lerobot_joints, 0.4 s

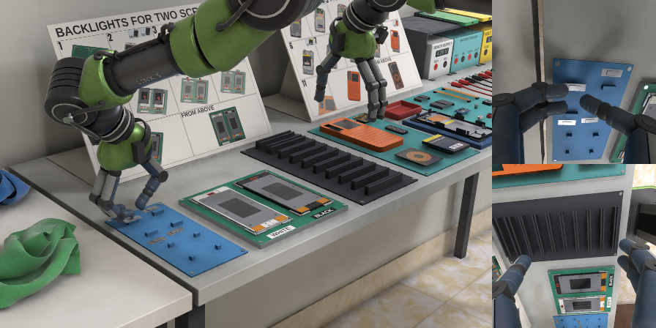R joints -23 -11 105 -18 -57 -152, 438 -97 939, 0 0 -100, -100 -1 0, 115, tips 0 -66 146, 12 65 147, -12 65 147. L joints 24 22 43 40 -88 56, 511 323 825, 0 -9 -100, 0 -100 9, 13, tips 0 15 130, 12 -15 131, -12 -14 131. Torso joints 812. Base. Camera -379 924 1366, 67 -63 -39, -68 -73 3
{"right_j1.pos": -23.4, "right_j2.pos": -10.8, "right_j3.pos": 104.6, "right_j4.pos": -17.5, "right_j5.pos": -57.3, "right_j6.pos": -152.3, "right_grip.pos": 91, "right_thumb_x.pos": 0.0, "right_thumb_y.pos": -66.3, "right_thumb_z.pos": 145.8, "right_index_x.pos": 11.5, "right_index_y.pos": 65.4, "right_index_z.pos": 147.1, "right_middle_x.pos": -11.5, "right_middle_y.pos": 65.2, "right_middle_z.pos": 146.6, "left_j1.pos": 24.1, "left_j2.pos": 21.9, "left_j3.pos": 43.3, "left_j4.pos": 40.4, "left_j5.pos": -87.9, "left_j6.pos": 56.1, "left_grip.pos": 10, "left_thumb_x.pos": 0.0, "left_thumb_y.pos": 15.3, "left_thumb_z.pos": 129.5, "left_index_x.pos": 11.5, "left_index_y.pos": -14.7, "left_index_z.pos": 130.5, "left_middle_x.pos": -11.5, "left_middle_y.pos": -14.1, "left_middle_z.pos": 131.0, "t1.pos": 811.5, "forward.pos": 0.0, "left.pos": 0.0, "turn_left.pos": 0.0}

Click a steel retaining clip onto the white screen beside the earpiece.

{"right_j1.pos": -23.4, "right_j2.pos": -10.8, "right_j3.pos": 104.6, "right_j4.pos": -17.5, "right_j5.pos": -57.3, "right_j6.pos": -152.4, "right_grip.pos": 91, "right_thumb_x.pos": 0.0, "right_thumb_y.pos": -66.6, "right_thumb_z.pos": 145.7, "right_index_x.pos": 11.5, "right_index_y.pos": 65.8, "right_index_z.pos": 147.0, "right_middle_x.pos": -11.5, "right_middle_y.pos": 65.8, "right_middle_z.pos": 147.2, "left_j1.pos": 23.9, "left_j2.pos": 23.4, "left_j3.pos": 38.4, "left_j4.pos": 40.5, "left_j5.pos": -84.6, "left_j6.pos": 54.6, "left_grip.pos": 10, "left_thumb_x.pos": 0.0, "left_thumb_y.pos": 15.1, "left_thumb_z.pos": 129.5, "left_index_x.pos": 11.5, "left_index_y.pos": -14.5, "left_index_z.pos": 131.3, "left_middle_x.pos": -11.5, "left_middle_y.pos": -14.3, "left_middle_z.pos": 131.2, "t1.pos": 811.5, "forward.pos": 0.1, "left.pos": 0.0, "turn_left.pos": 0.0}
